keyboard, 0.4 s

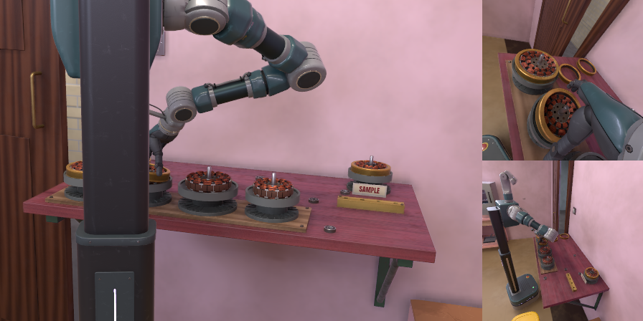R -238 376 1390, -15 99 -7, -51 -1 86, 96, tips 15 -30 112, 21 124 113, 4 125 114, -12 125 109, -29 120 89. Base. Camera 478, 1 24 97, 100 -4 0

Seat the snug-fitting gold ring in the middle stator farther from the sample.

> f5 thumb 0 2 1 index 0 -6 4 middle 0 -6 4 ring 0 -7 5 little 0 -6 5
